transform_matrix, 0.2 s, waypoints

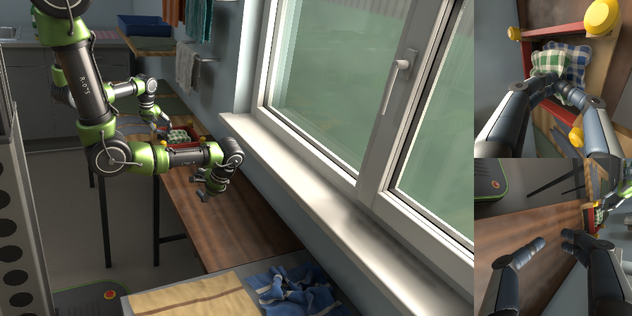R 451 -71 120, -12 78 -61, 14 63 77, 24, tips 0 -21 145, 12 20 146, -12 20 146. L 475 409 103, 66 -8 -75, -75 8 -66, 0, tips 0 9 144, 12 0 145, -12 0 145. Base. Camera 63 -1060 822, 41 78 -48, 91 -41 10
right matrix: -0.983 0.135 -0.121 0.451 -0.010 0.625 0.781 -0.071 0.182 0.769 -0.613 0.120; gripper: 0.024; thumb: 0.000 -0.021 0.145; index: 0.012 0.020 0.146; middle: -0.012 0.020 0.146
left matrix: -0.114 -0.747 0.655 0.475 -0.994 0.083 -0.078 0.409 0.004 -0.660 -0.751 0.103; gripper: 0.000; thumb: 0.000 0.009 0.144; index: 0.012 0.000 0.145; middle: -0.012 0.000 0.145
base: 0.000 0.000 0.000

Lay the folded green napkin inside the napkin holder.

right matrix: -0.984 0.134 -0.120 0.451 -0.009 0.627 0.779 -0.071 0.180 0.767 -0.616 0.120; gripper: 0.025; thumb: 0.000 -0.022 0.145
left matrix: -0.105 -0.756 0.646 0.464 -0.994 0.078 -0.070 0.409 0.002 -0.650 -0.760 0.079; thumb: 0.000 -0.019 0.126; index: 0.012 0.021 0.132; middle: -0.012 0.021 0.133
